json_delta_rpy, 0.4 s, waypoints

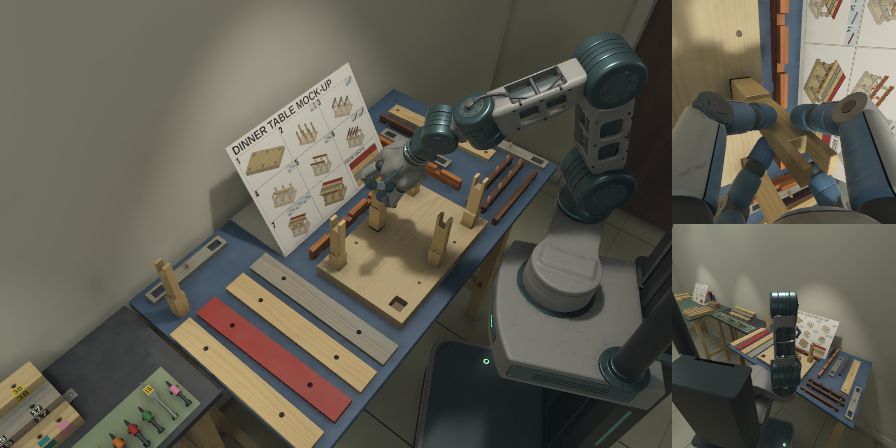R 458 -135 992, 43 -21 -88, 26 -90 34, 25, tips 0 -22 156, 21 0 156, 0 23 157, -22 0 157. Base. Camera 342 727 1881, 16 -63 -76, -97 -24 0

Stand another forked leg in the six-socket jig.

{"arm": {"position": {"x": 0.0, "y": -0.1, "z": -10.1}, "rotation": {"roll": -0.5, "pitch": -0.1, "yaw": 0.0}, "grip": 0.07, "thumb": {"thumb_x": 0.0, "thumb_y": 14.9, "thumb_z": -7.7}, "index": {"index_x": -22.5, "index_y": 0.0, "index_z": -12.6}, "middle": {"middle_x": 0.0, "middle_y": -24.4, "middle_z": -13.9}, "ring": {"ring_x": 24.4, "ring_y": 0.0, "ring_z": -13.6}}}
